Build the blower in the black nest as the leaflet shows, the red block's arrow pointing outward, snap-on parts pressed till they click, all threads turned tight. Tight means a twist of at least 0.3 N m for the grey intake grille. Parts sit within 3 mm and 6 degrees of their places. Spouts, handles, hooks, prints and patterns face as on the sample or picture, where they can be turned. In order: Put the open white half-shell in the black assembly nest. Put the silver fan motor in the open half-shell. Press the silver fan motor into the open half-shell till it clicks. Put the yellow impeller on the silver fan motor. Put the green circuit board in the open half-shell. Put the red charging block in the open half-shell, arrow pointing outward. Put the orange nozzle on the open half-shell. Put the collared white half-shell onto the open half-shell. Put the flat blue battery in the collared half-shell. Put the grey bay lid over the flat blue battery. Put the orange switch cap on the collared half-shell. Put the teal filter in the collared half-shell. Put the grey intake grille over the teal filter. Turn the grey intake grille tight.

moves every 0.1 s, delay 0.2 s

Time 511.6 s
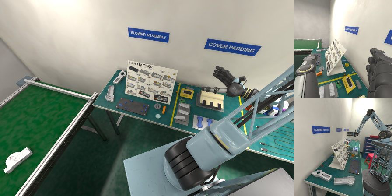C552 R600640402422506563562492578152t500408676i530590678m500590678r470590678e613534319

hold
Ri500503499r500503499
Ri500513494r500513494
Ri500520490r500520490
Ri500528483r500528483
Ri500521485r500521485
Ri500511491r500511491
Ri500505496r500505496
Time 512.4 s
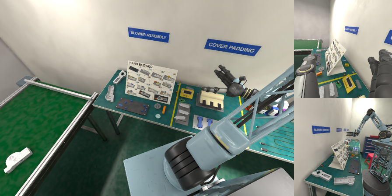C552 R601640402422506563562492578152t500407676i530619662m500590678r470619662e613534319

hold
Ri500507494r500507494
R499497500500500499500t500504500m500497500
R498493500501500497500t500507500m500493500
R494489501501500493500t500510500m500490500
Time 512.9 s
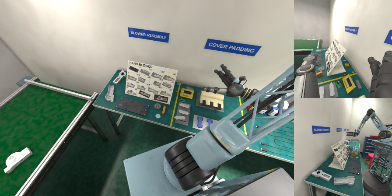C552 R600640402422507563562492578152t500408676i530623658m500589678r470623658e612534319

R488487503502500487500t500510499m500490499
R477488506502499480500t500510499m500490499e462470487
R465492508503499474500t500508500m500490500e451465484
R456497510503498470500t500506500m500490500
R450502512502497468500t500506500m500489500
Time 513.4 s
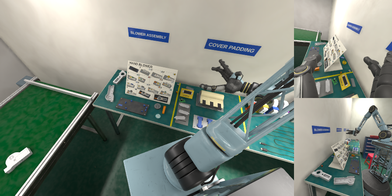C552 R592635404426524563557472578126t500423676i530625657m500573678r470625657e597522314

R445506514501495467500t500507500m500489500
R443509513501494468500t500508500m500489500
R442511513501493470500t500508499m500489500
R442513514500492472500t500508499m500488500
R443513515499491474500t500508500m500488500
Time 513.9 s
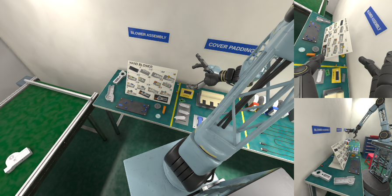C552 R565639410443558558526445580100t500433676i530625657m500556678r470625657e567508308

R443514514499490476500t500509500m500488500
R443515514499489478500t500510500m500495500
R443516514499489479500t500510500m500495500
R447515514499490482500t500509500
R455513511499491485500t500510500
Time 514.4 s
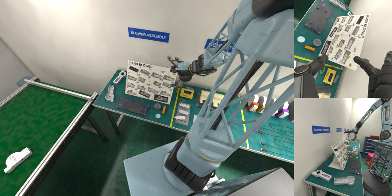C552 R536648416462579549487443581075t500445676i530625657m500543678r470625657e552505307

R462512509498492488500t500501500
R467510508498492490500t500507499i500498501m500487498r500498501e492504517
R470509508499493492500t500502500i500500499m500499500r500500499e493504516
R474508507499494493500t500505500i500501499m500502500r500501499e490504515
R475508506499494493500m500506501e485503515
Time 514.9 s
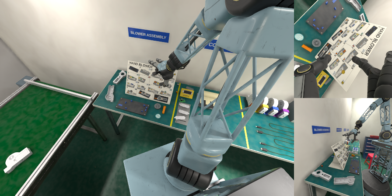C552 R517654421473587542463450579057t500454675i530623658m500535677r470623658e547507316

R475508506499494493500e483504515
R475509506498494493500e482504515
R474509507498493493500t500501500e480506516
R470510507498492493500e478507517
R466512508498492492500e477508520
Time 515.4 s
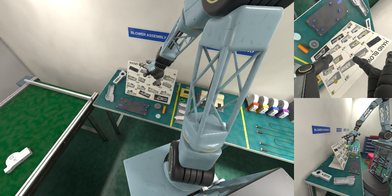C552 R502659424480591536447459574060t500456676i530625657m500540678r470625657e538509323

R459514510497490491500e474512525
R451518512496487489500e471516532
R446520514496485489500e467520535
R445521514496485489500e464523534
R445521514495485491500e464525534
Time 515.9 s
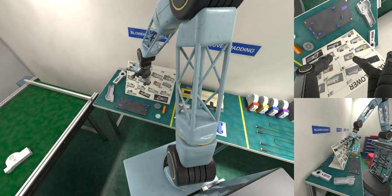C552 R482667429488595528429472564060t500457676i530625657m500540678r470625657e525516337

R445522514495484492500e466528533
R446522514495484493500e466530532
R446523513495483494500e468532531
R446523513495483496500
R447525513495483497500
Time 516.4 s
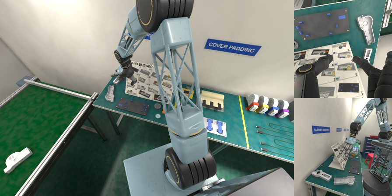C552 R454678435496599517410489543060t500457676i530625657m500540678r470625657e507531354

R449526514495482499500
R449527513495482500500
R450529513495482501500
R452531512496482502500
R462532510496484502500
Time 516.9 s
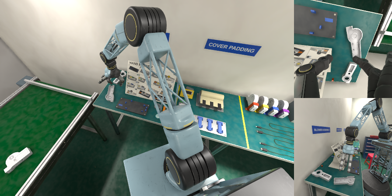C552 R428692441496600506401496513060t500457676i530625657m500540678r470625657e495552371

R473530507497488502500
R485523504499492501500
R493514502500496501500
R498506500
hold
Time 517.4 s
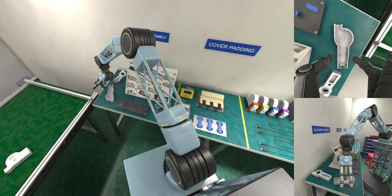C552 R415705444495600500400494494060t500457676i530625657m500540678r470625657e489569380

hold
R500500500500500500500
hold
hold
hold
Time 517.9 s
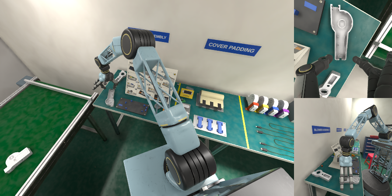C552 R415706444494600500400494494060t500457676i530625657m500540678r470625657e489570380

R500497499
R500494498
R502494490
R503497482
R504501477
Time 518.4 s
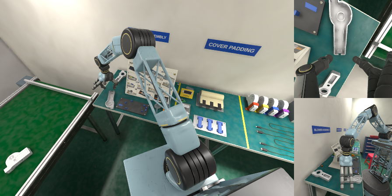C552 R415704441494600500400494494060t500457676i530625657m500540678r470625657e490568379

R503504478
R502506486
R501506494
hold
hold
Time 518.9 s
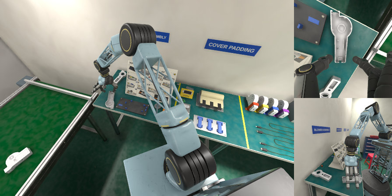C552 R416706434494600500400494494060t500457676i530625657m500540678r470625657e490563377

hold
R500498500
R500496499
R501494497
R502494492
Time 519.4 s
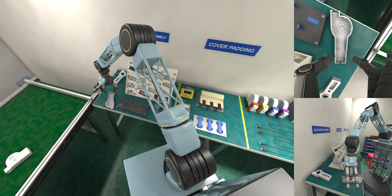C552 R416705434494600500400494494060t500457676i530625657m500540678r470625657e490563377

R504496481
R506498471
R506501474
R503504485
R501506495
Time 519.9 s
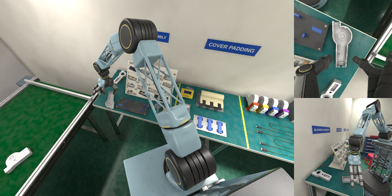C552 R419704424494600500400494494060t500457676i530625657m500540678r470625657e491557373

R500505498
hold
R500501500
hold
hold
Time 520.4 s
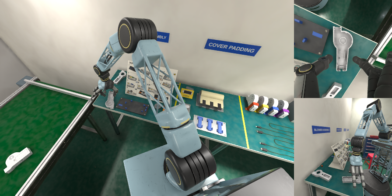C552 R419706423494600500400494494060t500457676i530625657m500540678r470625657e490557372

R500505500
R499510500
R499516500
R499517501
R499516500
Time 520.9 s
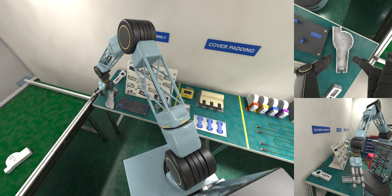C552 R418710423494600500400494494060t500457676i530625657m500540678r470625657e489559373

R499514500
R499511500
R500510500
R500506500
hold
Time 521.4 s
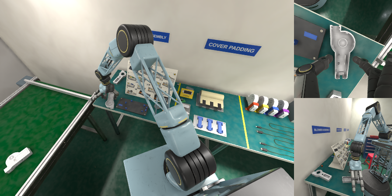C552 R418717423494600500400494494060t500457676i530625657m500540678r470625657e487564375

hold
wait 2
R500501500
R500503500
R500504500
R500504500
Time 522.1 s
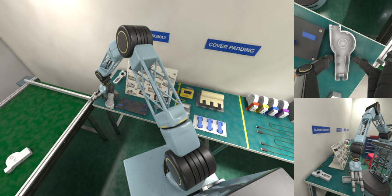C552 R418718423494600500400494494060t500457676i530625657m500540678r470625657e486565376

R500503500
R500503500
R500500500
hold
hold
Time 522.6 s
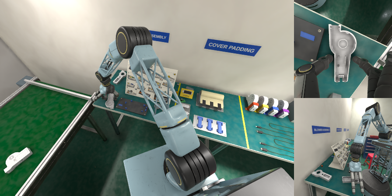C552 R418719423494600500400494494060t500457676i530625657m500540678r470625657e486565376

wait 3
Rt500502500m500498500
Rt500505500m500495500
hold
Rt500505500m500495500
Rt500505500m500495500
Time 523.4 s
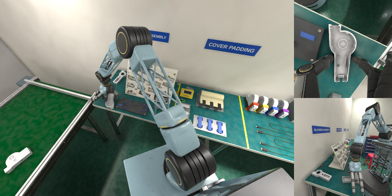C552 R418719423494600500400494494054t500460676i530625657m500537678r470625657e486565376

Rt500505500m500495500
Rt500505500m500495500
Rt500504499i500499501m500494498r500499501
Rt500511497i500495505m500481494r500495505
Rt500519494i500493506m500470489r500493506
Rt500521494i500492507m500469489r500492507
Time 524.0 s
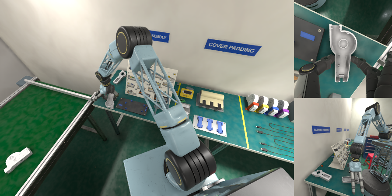C552 R418719423494600500400494494045t500464676i530625657m500532678r470625657e486565376

Rt500522494i500491507m500469489r500491507
Ri500493505r500493505
Ri500494504r500494504
Ri500495503r500495503
R500499500i500495503m500468489r500494503
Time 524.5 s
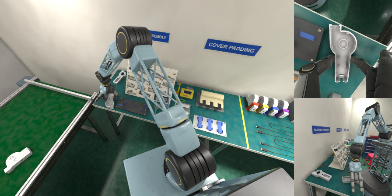C552 R418719423494600500400494494042t500465675i530610669m500531677r470610669e486565376

R500497500i500494503r500494503
R501492500i500494503r500493504
R501485500500501501500i500494503m500468488r500493504
R503478499500505501500i500494503r500494503
R509476497499514500500
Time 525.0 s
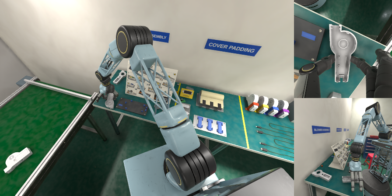C552 R418715423493600500400493495042t500466675i530601673m500531678r470600674e487563375

R517477494499523499500i500495502r500498501
R524485491499529499500r500497501
R528491490499531499500
R532495489499532499500
R535496489499532499500
